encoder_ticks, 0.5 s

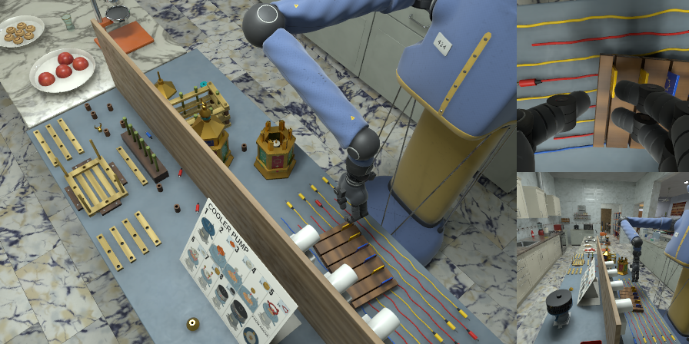R joints 94 11 -112 115 -67 -6 105, 556 100 929, -1 5 -100, 5 100 5, 22, tips 0 -24 177, 15 21 178, -15 20 178. Torso joints 815. Base. Camera 1184 537 2202, -30 -47 -83, -85 53 0
3113,2172,776,3360,1290,1981,3248,22,0,-24,177,15,21,178,-15,20,178,815,0,0,2048

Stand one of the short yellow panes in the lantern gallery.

3069,2150,763,3325,1306,1940,3257,18,0,-21,176,15,19,178,-15,20,178,815,0,0,2048
